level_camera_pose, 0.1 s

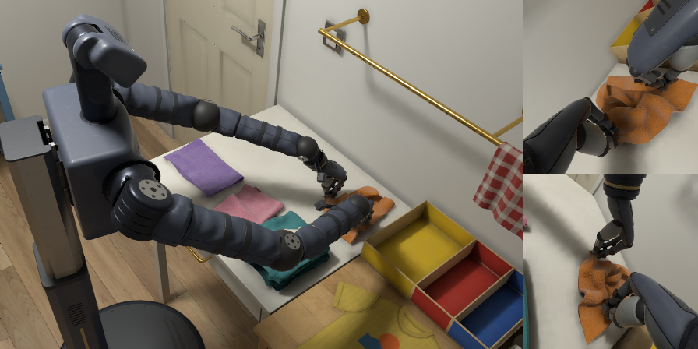R 349 1252 1115, 16 99 4, 20 -7 98, 0, tips 13 40 125, 21 45 124, 4 55 127, -12 47 122, -28 49 110. L 293 1252 1237, 0 100 1, -97 0 -25, 0, tips 15 -35 125, 21 -51 126, 5 -49 125, -13 -46 122, -28 -49 109. Base. Camera 2095, 4 69 72, 100 -6 0
R587813529516599504520493598000t500500500i500500500m500500500r500500500l500500500 L573813559500600501403500475000t500500500i500500500m500500500r500500500l500500500 B500500500

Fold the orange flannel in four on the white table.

R587810529510599502527495596000t505530486i498488494m501488494 L571810560499600500404500474000t503469486i497519492m500507496
